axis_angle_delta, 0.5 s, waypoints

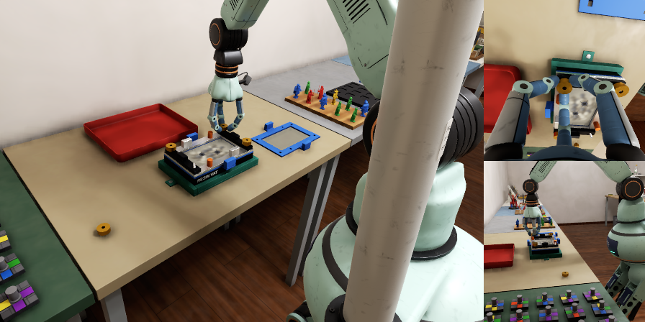R 476 -85 77, 0 0 -100, -91 41 0, 19, tips 0 -18 146, 15 8 147, -16 9 146. Base. Camera -133 478 509, 57 -61 -55, -69 -72 8

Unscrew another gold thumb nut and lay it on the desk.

position: 0.0 0.0 0.2; rotation: 0.00 0.00 -1.00 25.4; gripper: 2.7; thumb: 0.0 -0.5 0.0; index: 0.4 0.2 0.1; middle: -0.4 0.3 0.1
